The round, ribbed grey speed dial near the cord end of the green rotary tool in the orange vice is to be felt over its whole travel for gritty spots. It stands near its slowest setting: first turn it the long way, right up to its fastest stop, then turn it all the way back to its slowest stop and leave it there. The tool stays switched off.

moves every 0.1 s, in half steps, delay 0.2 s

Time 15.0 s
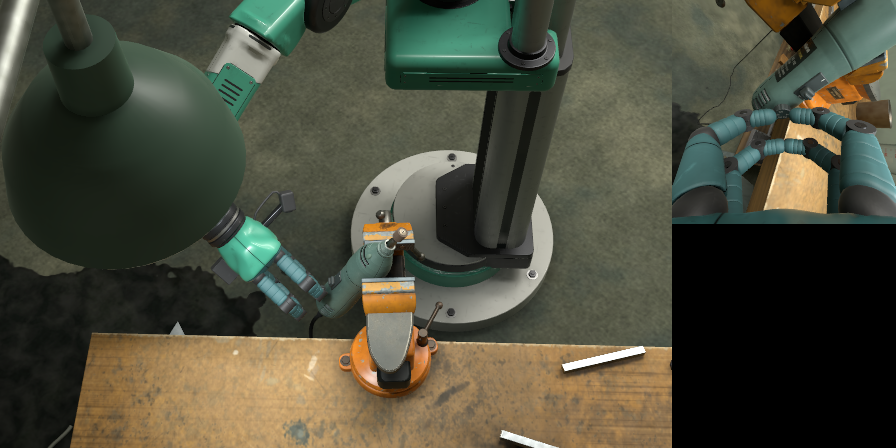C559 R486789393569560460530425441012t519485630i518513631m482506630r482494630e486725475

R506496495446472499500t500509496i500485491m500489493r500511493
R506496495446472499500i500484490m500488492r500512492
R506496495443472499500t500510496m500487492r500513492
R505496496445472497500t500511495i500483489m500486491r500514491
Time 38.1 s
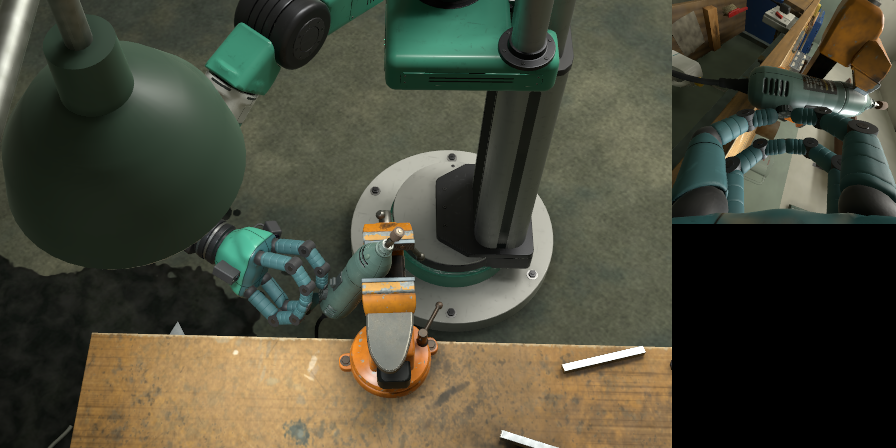C559 R487787392582512444532409526012t519487631i518515631m482506629r482496629e478735475

R502506499559526502500
R502506499559526502500
R500506500558526500500
R501504502557528501500t500520484m500473477r500526477
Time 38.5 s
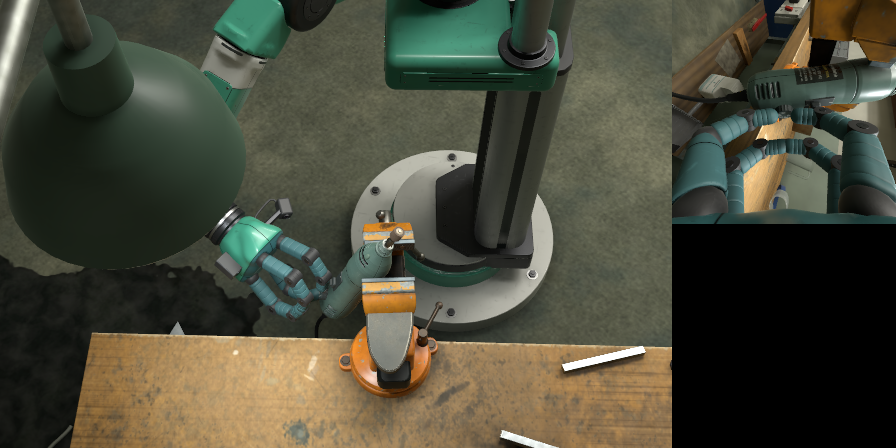C559 R487788392571536440533407484012t519487631i518515631m482506629r482496629e483723478

R501504502558528503500
R501504502559528502500
R501504502558526500500
R501504502557526501500
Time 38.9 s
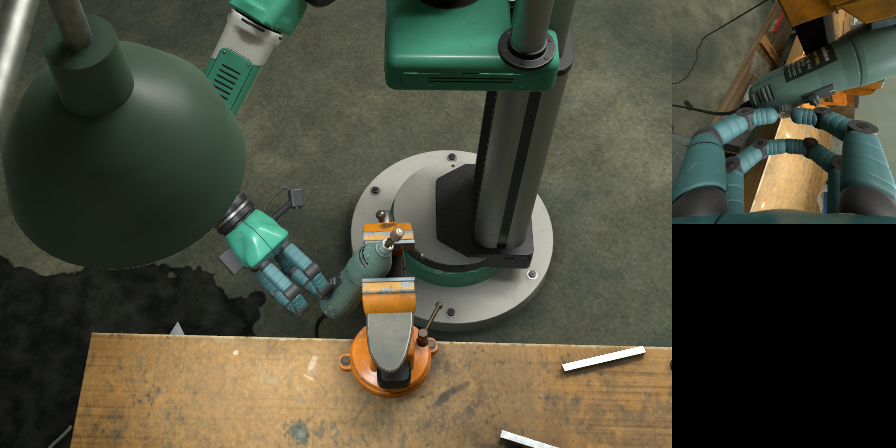C559 R486790393561559447528421445012t520486630i518515631m482506629r482496629e489716479

R501502502558526503500t498520485
R503502503557528501500
R501504502554526501500
R500504503548524501500
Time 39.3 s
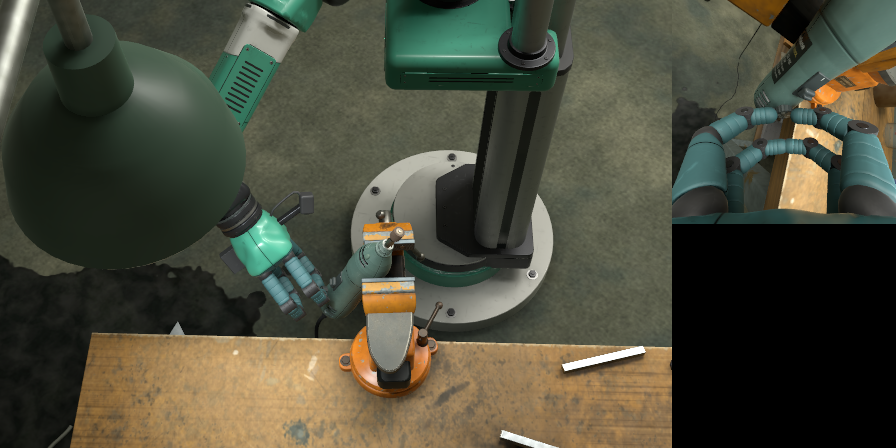C559 R486791395552577463517448416012t518486631i518514630m482506629r482496629e493716475

R498504501541520502500
R498504501534516503500t503522484i500472479
R498504501527512501500
R500504500521510500500t501517489i500477485m500478484r500521484
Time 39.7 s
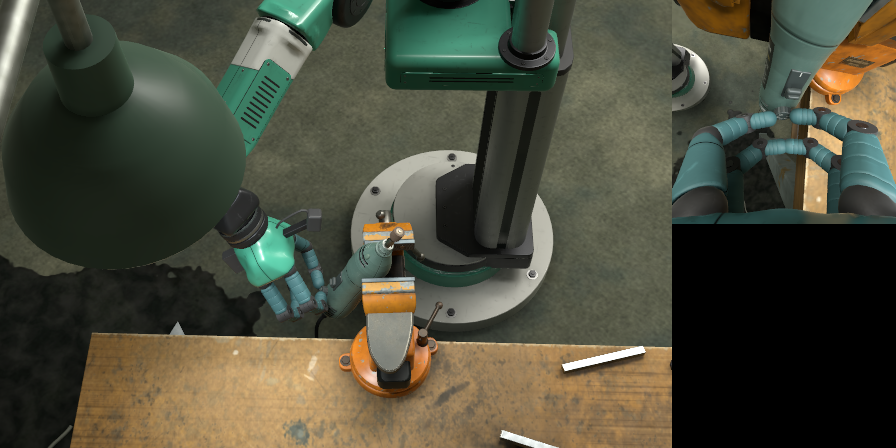C559 R486791396548586481504476403012t516485631i518514630m482506629r482496629e494723470

R502502499516508500500t499507496i500491496m500492496r500508496
R502504499511506501500t497499500i500500499m500501500r500499500
R502504499506504500500t498496500i500503500m500503500r500497500
Rt499494501i500505500m500504499r500495499
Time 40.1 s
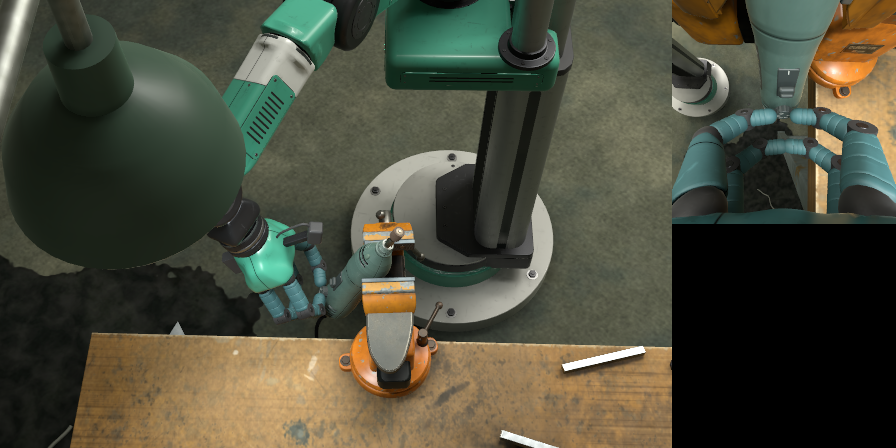C559 R485791397547588490499489401012t518485631i518514630m482506630r482496630e494728467

Rt500491502i500507501m500511500r500487500
Rt501495500i500504501
Rt502501499m500508501r500490501
hold
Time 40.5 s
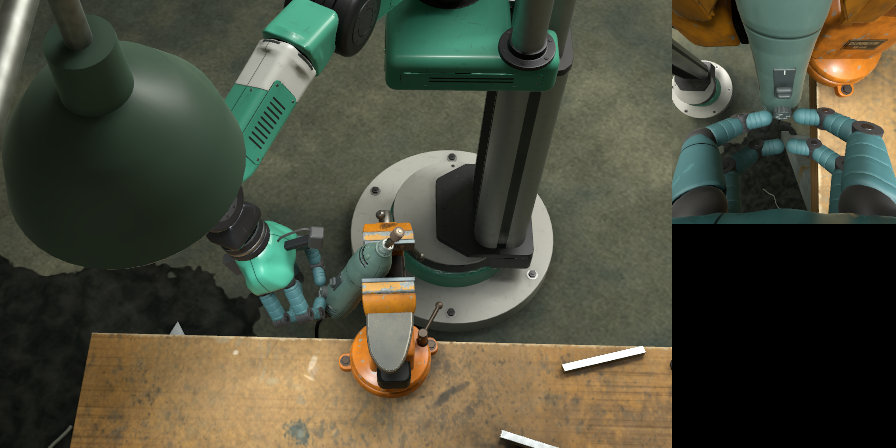C559 R485792396546588491498491400025t517478632i518519630m482514630r482487629e494728467

R496496501
R489492502
R480488504496498495500m500501500
R472484508491496492500
